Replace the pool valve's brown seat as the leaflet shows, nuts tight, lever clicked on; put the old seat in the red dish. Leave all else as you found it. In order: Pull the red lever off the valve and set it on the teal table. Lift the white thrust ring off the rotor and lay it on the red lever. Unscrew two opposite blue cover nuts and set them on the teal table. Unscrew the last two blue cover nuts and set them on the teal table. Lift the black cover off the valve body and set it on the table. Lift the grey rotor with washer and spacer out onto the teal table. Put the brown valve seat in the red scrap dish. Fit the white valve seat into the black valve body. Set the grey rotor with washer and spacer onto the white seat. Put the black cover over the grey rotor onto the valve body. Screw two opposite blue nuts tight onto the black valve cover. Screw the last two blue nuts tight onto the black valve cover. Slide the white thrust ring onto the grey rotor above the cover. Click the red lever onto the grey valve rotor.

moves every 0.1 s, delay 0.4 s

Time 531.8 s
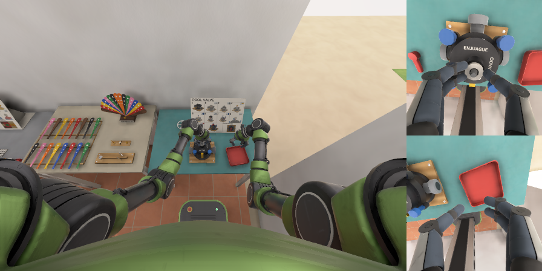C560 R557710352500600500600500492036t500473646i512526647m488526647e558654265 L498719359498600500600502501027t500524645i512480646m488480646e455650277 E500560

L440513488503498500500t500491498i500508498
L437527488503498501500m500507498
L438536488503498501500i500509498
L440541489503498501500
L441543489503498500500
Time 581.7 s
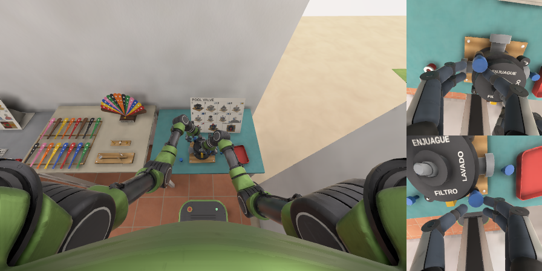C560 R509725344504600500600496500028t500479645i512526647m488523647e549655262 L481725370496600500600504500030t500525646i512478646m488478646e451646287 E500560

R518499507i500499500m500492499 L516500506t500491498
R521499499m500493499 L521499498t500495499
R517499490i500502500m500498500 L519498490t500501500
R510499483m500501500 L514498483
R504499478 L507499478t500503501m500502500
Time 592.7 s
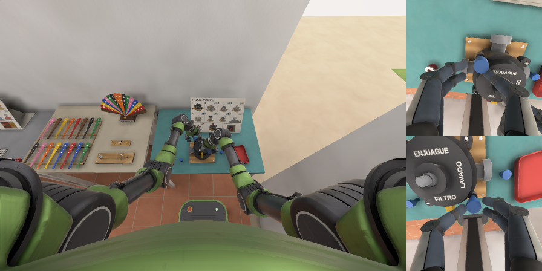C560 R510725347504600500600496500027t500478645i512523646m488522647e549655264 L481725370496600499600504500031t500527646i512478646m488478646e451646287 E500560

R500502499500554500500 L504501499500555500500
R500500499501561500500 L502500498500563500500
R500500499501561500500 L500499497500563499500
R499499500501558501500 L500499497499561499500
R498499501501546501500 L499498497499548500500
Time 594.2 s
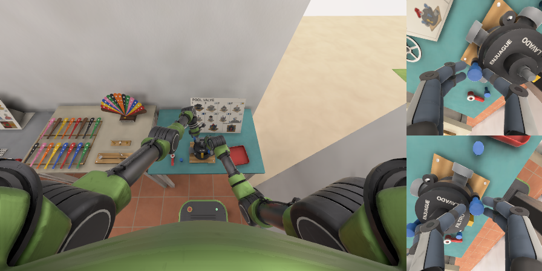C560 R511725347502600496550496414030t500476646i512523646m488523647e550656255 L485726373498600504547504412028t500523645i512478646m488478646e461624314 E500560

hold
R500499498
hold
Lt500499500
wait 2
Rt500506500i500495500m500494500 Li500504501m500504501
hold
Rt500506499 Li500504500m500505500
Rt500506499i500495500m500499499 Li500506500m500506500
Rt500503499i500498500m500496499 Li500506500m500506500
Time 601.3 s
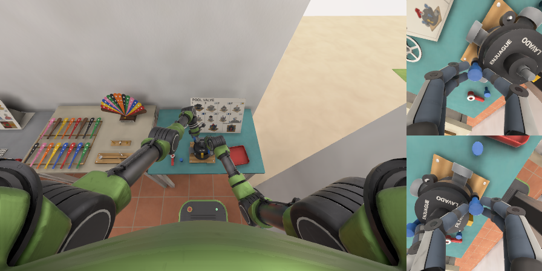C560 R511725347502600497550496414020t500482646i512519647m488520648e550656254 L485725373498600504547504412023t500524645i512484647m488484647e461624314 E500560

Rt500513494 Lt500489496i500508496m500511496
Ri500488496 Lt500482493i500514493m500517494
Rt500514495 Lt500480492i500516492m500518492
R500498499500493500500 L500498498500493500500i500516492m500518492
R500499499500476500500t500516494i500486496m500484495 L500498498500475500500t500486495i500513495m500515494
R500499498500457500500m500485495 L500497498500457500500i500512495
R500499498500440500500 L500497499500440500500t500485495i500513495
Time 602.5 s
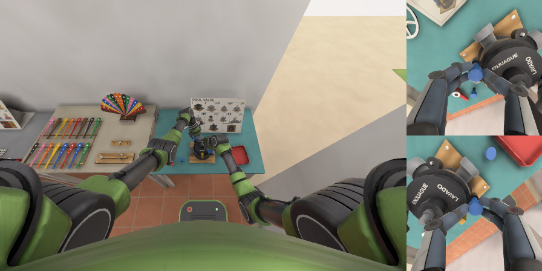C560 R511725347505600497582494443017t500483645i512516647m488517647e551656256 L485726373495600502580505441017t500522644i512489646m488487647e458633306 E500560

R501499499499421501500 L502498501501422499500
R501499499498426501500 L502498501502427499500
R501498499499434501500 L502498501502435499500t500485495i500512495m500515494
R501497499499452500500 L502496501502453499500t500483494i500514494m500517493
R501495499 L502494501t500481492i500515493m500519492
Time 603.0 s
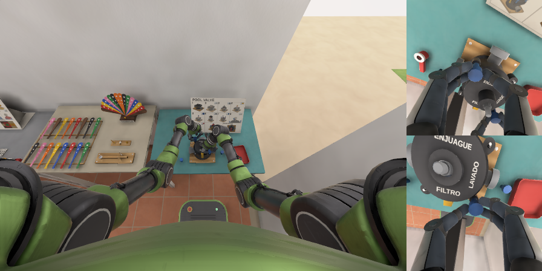C560 R511725347505600503589494545017t500484644i512517646m488517647e548653270 L484726373495600497590506543017t500522645i512489647m488486647e453646287 E500560

hold
R501496499 L501497500
Rt500514495i500488496m500486496 Lt500487495i500511495m500514494
Rm500487496 Lt500488496i500510496
hold
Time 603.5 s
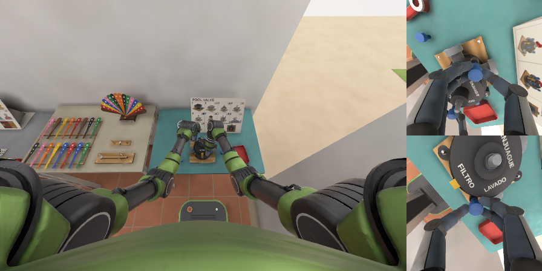C560 R511724347501600504539495592017t500484644i512517647m488518647e543649280 L485724374499600496542504591016t500521644i512489646m488487647e454650279 E500560

hold
hold
hold
L500499499
hold
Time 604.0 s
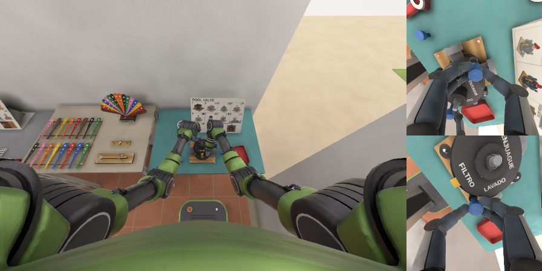C560 R511724346502600504537496593017t500483645i512517647m488518647e543649280 L485724373498600496541504591017t500522644i512489646m488487647e454650278 E500560

L500498498
hold
hold
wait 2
R500499499500506500500 L500497499500512500500
R500497499500514500500 L498494498500523500500
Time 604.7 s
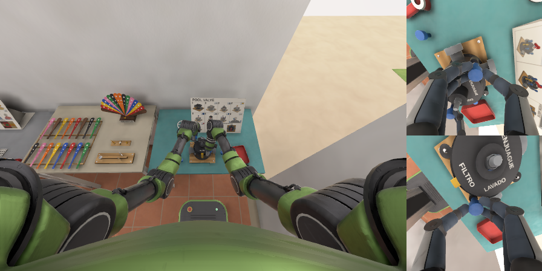C560 R511724346502600504537496593017t500483645i512517647m488518647e543649280 L485724373498600496541504591017t500522644i512489646m488487647e454650278 E500560

R500496499500526500500 L489490494500533500500
R501494499500536500500 L478491489500535500500
R504490496500544500500 L465502483500530500500
R511489491500546500500 L456515479500523500500
R524499484500538499500 L452529477499517500500
R536513476500527499500 L452537477499513500500
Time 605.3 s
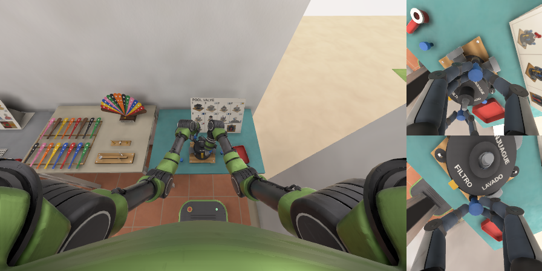C560 R511723346503600504552496585017t500483645i512517647m488518647e544650279 L483722372497600496560505580017t500522644i512489646m488487647e453650278 E500560

R544529472501518498500 L453543478499512500500
R547539471501513498500 L456544479500511500500
R546544471501511497500 L463542482500509500500
R544545472500509497500 L472538486500507500500
R537543476500508498500 L483533491
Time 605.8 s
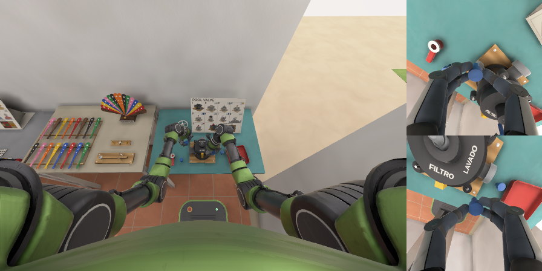C560 R518723342505600502587495550017t500483645i512517647m488518647e549654268 L466730365496600496580505560017t500522644i512489646m488487647e447652273 E500560

R528539482500506498500t500514495m500486495 L491527496500502501500
R518534488 L496520498
R509528494 L499514499
R504521497 L500508499
R501514498
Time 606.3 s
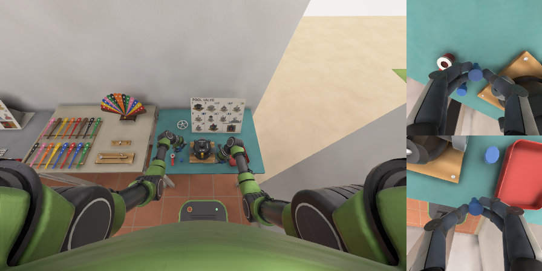C560 R535740332508600501593492537017t500483645i512517647m488518647e554656256 L454746360496600496586505551017t500522644i512489646m488487647e444652274 E500560

hold
R500503499
hold
hold
hold
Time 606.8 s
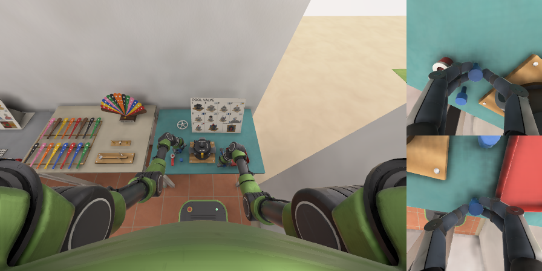C560 R538750330509600501593491535017t500483645i512517647m488518647e554656257 L454751359495600496586506551017t500522644i512489646m488487646e443651277 E500560

Li500509497m500515494
hold
Lt500493498i500505498m500508497
L500499499500501500500t500501500i500501500m500501500
Lt500501500i500499500m500498500
Lt500502500i500497500m500497500
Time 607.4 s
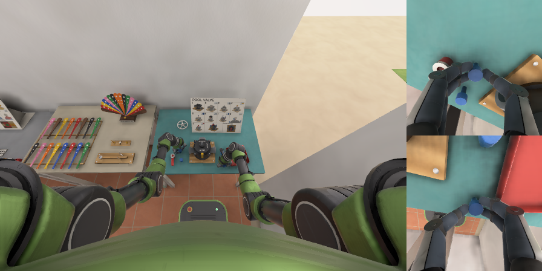C560 R538750330509600501593491535017t500483645i512517647m488518647e554656257 L454751359495600496586506551017t500522644i512489646m488487646e443651277 E500560

Lt500503500i500496500m500496500
Lt500508500i500487499m500488499
L500497499t500515501i500479500m500481500
L500493499t500511501i500482500m500484500
L500487499t500504500i500489500m500491500
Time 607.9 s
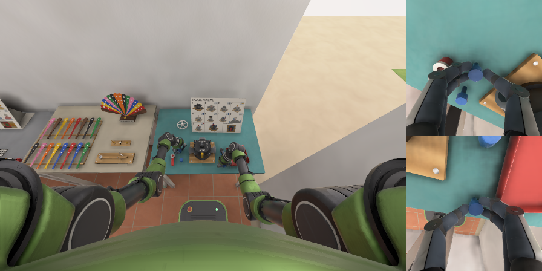C560 R538750330509600501593491535017t500483645i512517647m488518647e554656258 L454751359495600496586506550021t500524645i512487647m488485647e443651277 E500560

L500482499
L505474499500502500500t500498500m500499500
L512465499500504500500
L524458499500508499500
L535452499500511499500
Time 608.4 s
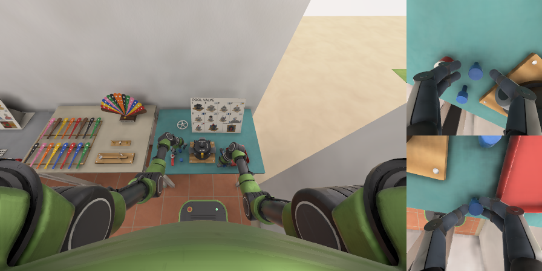C560 R538750330509600501593491535017t500483645i512517647m488518647e554656257 L454749359495600496586506550053t500537645i512467647m488467647e443651276 E500560

L543449499500514499500
L547448499501516499500
L549448499501517499500
L550448499500517499500
L553454499500518499500
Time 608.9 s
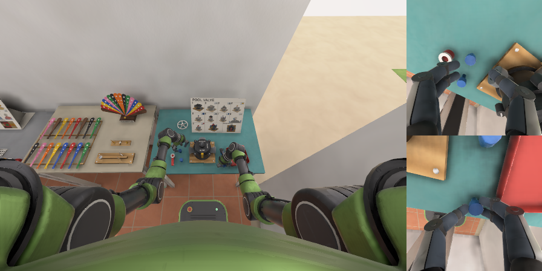C560 R538750330509600501593491535017t500483645i512517647m488518647e554656257 L459736359496600497590505544052t500535645i512466646m488466647e445653271 E500560

L558464500500519499500
L559480499500519498500
L555495499500518498500
L542510499500514499500
L526522499
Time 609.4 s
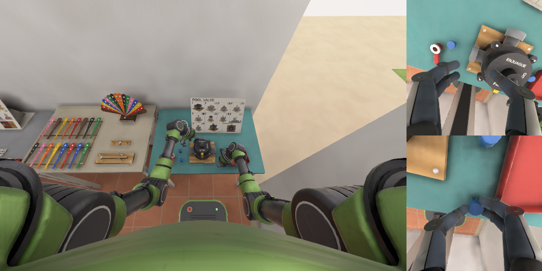C560 R538750330509600501593491535017t500483645i512517647m488518647e554656258 L478717360496600499597504524052t500535645i512466646m488466647e449653271 E500560

L513530498
L505533499
L501528498
L499518499
L499509499
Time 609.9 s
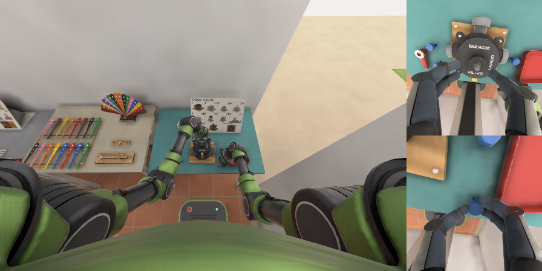C560 R538750330509600501593491535017t500483645i512517647m488518647e554656257 L497715359497600499600503502052t500535645i512466646m488466647e454650277 E500560

hold
hold
hold
R499500499501501500500t500510497i500491497m500489496 L499499499501501499500t500496500i500504500m500504500
Rt500503499i500497499m500496499 L498498500t500495500i500505500m500505500
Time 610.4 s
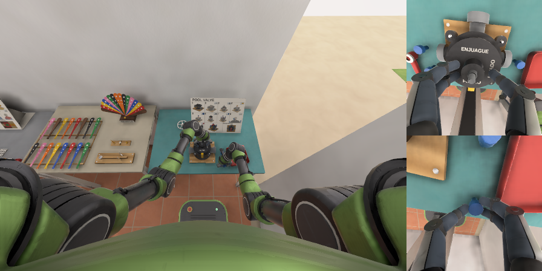C560 R538750330509600501593491535017t500483645i512517647m488518647e554656257 L498724359497600499600503501052t500535645i512466646m488466647e456649279 E500560

Rt500499500i500501500m500501500 Lt500495500m500505500
R500500499500501500500t500498500i500502500m500502500 Lt500495500i500505500m500505500
R500500499t500497500i500503500m500503500 Lt500495500i500505500m500505500
Rt500496500i500504500m500504500 Lt500495500i500505500m500505500
Rt500493500i500507500m500507500 Lt500495500i500505500m500505500
Rt500495500i500505499m500505499 Lt500501500i500505500m500505500
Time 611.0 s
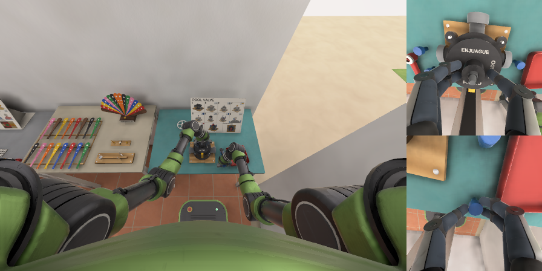C560 R538750330509600502594491534019t500482645i512518647m488518647e554656257 L498725360498600500600502500044t500531645i512470647m488470647e455650279 E500560

Rm500503499 Lt500501500i500505500m500501500
Ri500501500 Lt500495499i500503499m500504499
Lt500484495i500507497m500508497
Rm500499500 Lt500477491i500513495m500514495
Lt500477491i500515495m500516494
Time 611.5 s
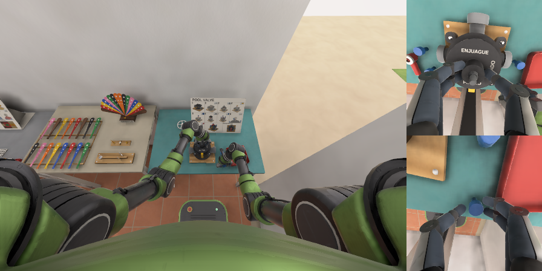C560 R538750330509600501594491534032t500475645i512524647m488525647e554656257 L498724360498600500600502500033t500526646i512476647m488475647e455650279 E500560

L500499499t500479492i500516495m500517494
hold
L500498499
L500494499
R500499499 L500488499
R500495499 L500479499
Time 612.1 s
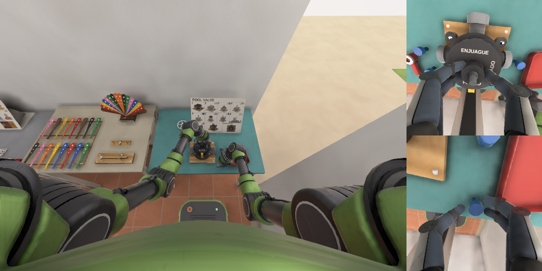C560 R538750330509600501594491534034t500474645i512525647m488525646e554656257 L498725360498600500600502500030t500524644i512477646m488476646e455650279 E500560

R500490499 L499471498
R500484499 L499463498
R498478500500501500500 L499458498
R490469506500507500500 L500455499
R480461513500514501500 L497455499
R468455522501524501500 L485462499
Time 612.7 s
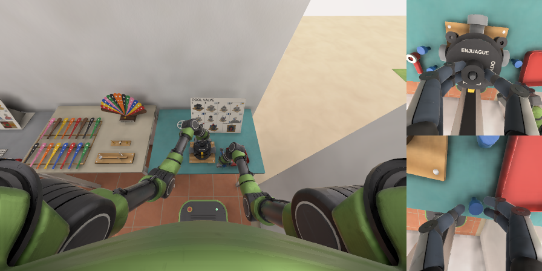C560 R538749330509600501594491534034t500474645i512525647m488525646e554656256 L498720360498600500600502500030t500524644i512477646m488476646e455650278 E500560

R459452529501531502500 L468472498
R453450533501536502500 L450486497
R450449535501539502500 L436498495
R448450536501540502500 L429509495
R447452536501541502500 L427518495
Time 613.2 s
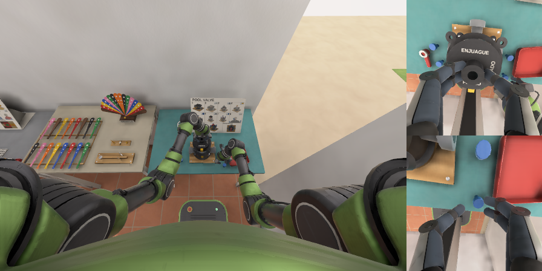C560 R534738333509600500597491522034t500474645i512525647m488525646e553656254 L497704360498600501600502500030t500524644i512477646m488476646e454651277 E500560

R445459539502543503500 L429526495
R444469539502543503500 L431532495
R451486535502538503500 L432536495
R461502526501529502500 L433537495
R476515515501518502500 L434538495
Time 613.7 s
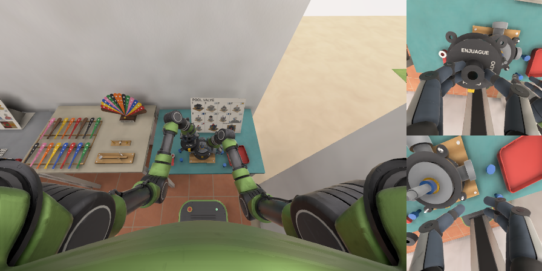C560 R515719347507600498596492473034t500474645i512525647m488525646e551655260 L475703359498600501600502500030t500524644i512477646m488476646e448652272 E500560

R488521507 L434537495
R496524502 L435538494
R500524500 L435537494
R501523499 L439537495
R501521499 L445536496
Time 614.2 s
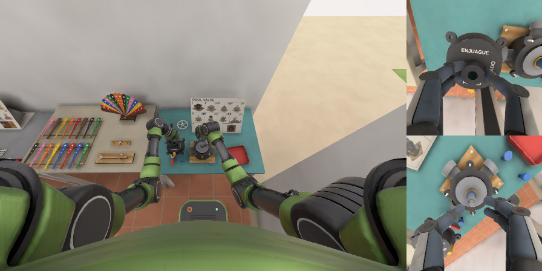C560 R498714359503600496573495432034t500474645i512525647m488525646e544652270 L448717357498600500600502500030t500524644i512477646m488476646e441653271 E500560

R501514499 L459536497
R501508499 L475536497
L489532498
L496526498t500481493
L500519499
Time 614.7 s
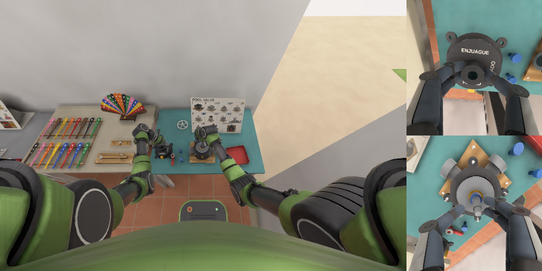C560 R497723360503600497571496430034t500474645i512525647m488525646e543652272 L424732356498600500600501500030t500524644i512477646m488476646e433650277 E500560

L501513498
hold
hold
hold
L501499499
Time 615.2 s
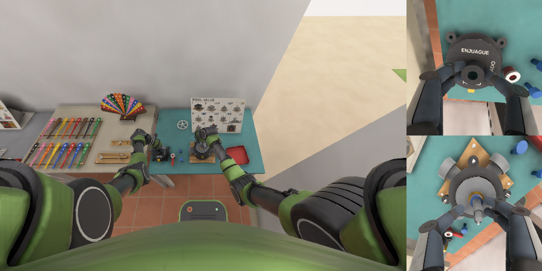C560 R497726360503600497571496430034t500474645i512525647m488525646e543652272 L417745355498600500600502500030t500524644i512477646m488476646e429646284 E500560

hold
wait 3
R501499499
R502499499
hold
hold
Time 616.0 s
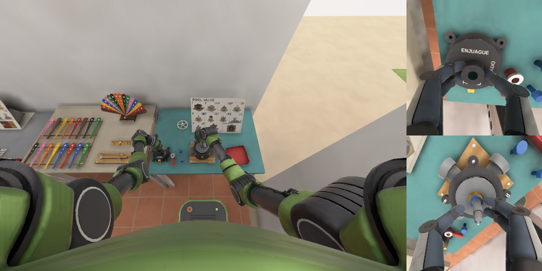C560 R497725360503600497572496430034t500474645i512525647m488525646e543652272 L417747355498600500600502500030t500524644i512477646m488477646e428645286 E500560

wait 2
R502499498500501499500t500504500i500495500m500496500 L501499499t500490498i500508498m500509498
L501499499500499500500t500499500i500501500m500501500
R502499498t500504500i500495500m500496500 Lt500501500i500499500m500498500
Rt500504500i500495500m500496500 Lt500502500i500497500m500497500
Rt500504500i500495500m500496500 Lt500503500i500496500m500496500
Rt500504500i500495500m500496500 L501498499t500505500i500494500m500495500
R501499499t500504500i500495500m500496500 L501494499t500505500
